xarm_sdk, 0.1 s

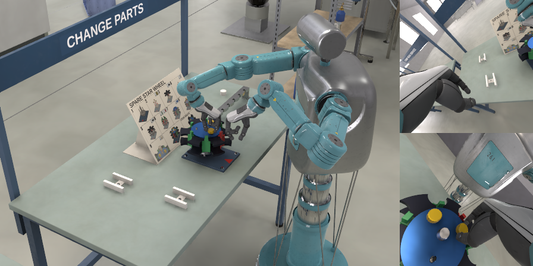R 480 -46 159, 0 0 -100, -97 24 -1, 11, tips 15 28 124, 15 64 125, 7 44 66. L 402 300 347, 0 0 -100, -100 0 0, 6, tips 15 -32 124, 16 -62 125, 6 -44 74. Base. Camera 541 1841 1348, -1 -84 -54, -100 0 1
right.set_servo_cartesian([479.8, -46.1, 158.9, -179.7, -0.1, -103.9])
right.set_gripper_position(95)
right.move_thumb(15.4, 27.9, 124.3)
right.move_index(15.1, 63.6, 125.3)
right.move_middle(6.8, 43.6, 65.5)
left.set_servo_cartesian([401.7, 300.1, 346.8, 179.9, 0.0, -89.8])
left.set_gripper_position(52)
left.move_thumb(15.3, -31.9, 124.2)
left.move_index(15.8, -61.8, 124.9)
left.move_middle(6.2, -43.8, 73.9)
base.move(0.0, 0.0, 0.0)

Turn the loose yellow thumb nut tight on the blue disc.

right.set_servo_cartesian([479.8, -47.0, 158.9, -179.9, 0.3, -117.9])
right.set_gripper_position(0)
right.move_thumb(18.5, 57.6, 113.2)
right.move_index(21.0, 33.6, 112.3)
right.move_middle(6.8, 43.6, 63.5)
left.set_servo_cartesian([401.9, 299.6, 346.8, 179.8, 0.0, -89.8])
left.set_gripper_position(54)
left.move_thumb(15.4, -32.3, 124.3)
left.move_index(15.7, -61.8, 124.9)
left.move_middle(6.3, -43.9, 73.3)
